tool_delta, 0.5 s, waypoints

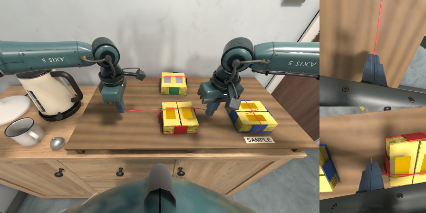R 173 341 315, -2 100 7, -99 -1 -15, 0. L -142 354 340, -1 100 -1, 0 -1 -100, 0. Base. Head 0 45. Camera 1285, 0 71 71, 100 0 0

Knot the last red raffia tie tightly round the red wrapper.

R485454508501507501500 L494500504500500499501 B500500500 E501500
